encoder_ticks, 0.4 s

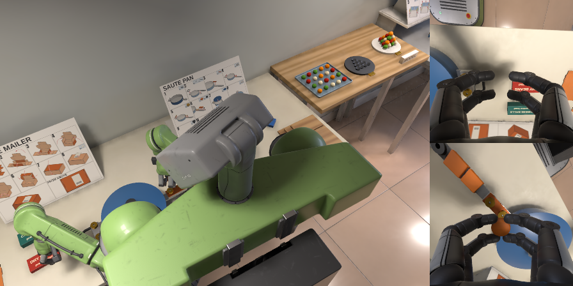R joints -29 -1 64 49 120 148 5, 483 23 961, -1 -1 -100, -81 59 0, 9, tips 19 -13 130, 18 12 130, -18 9 130, -18 -10 130. L joints 40 -20 77 55 120 148 -6, 387 457 959, 0 0 -100, -7 100 0, 21, tips 18 19 130, 18 -18 130, -18 -17 130, -18 18 130. Torso joints 757. Base. Camera -247 170 2041, 58 -27 -77, -46 -89 -3
1720,2037,2779,2603,3413,3727,2104,9,19,-13,130,18,12,130,-18,9,130,-18,-10,130,2505,1823,2929,2676,3411,3731,1978,21,18,19,130,18,-18,130,-18,-17,130,-18,18,130,757,0,0,2048

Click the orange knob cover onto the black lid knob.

1604,2280,2541,2574,3470,3655,2396,0,19,-10,128,18,3,124,-18,5,127,-18,-3,126,2506,1822,2930,2676,3411,3732,1977,21,18,19,130,18,-18,130,-18,-18,130,-18,18,130,757,0,0,2048
